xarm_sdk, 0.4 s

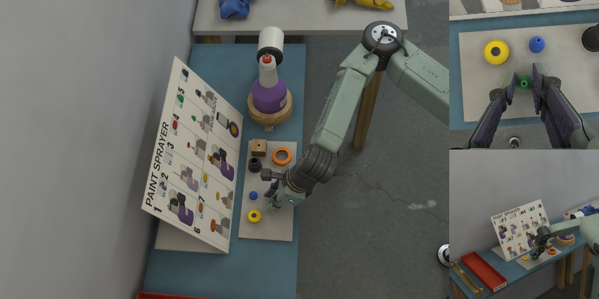R 652 265 39, 40 14 -91, 34 -94 0, 22. Base. Camera 380 692 1143, 36 -39 -85, -85 -52 -12
arm.set_servo_cartesian([651.8, 265.0, 39.4, 179.9, -25.1, 20.0])
arm.set_gripper_position(158)
base.move(0.0, 0.0, 0.0)

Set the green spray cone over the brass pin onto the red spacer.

arm.set_servo_cartesian([663.2, 243.7, 118.7, 179.9, -25.0, 20.0])
arm.set_gripper_position(3)
base.move(0.2, 0.0, 0.0)
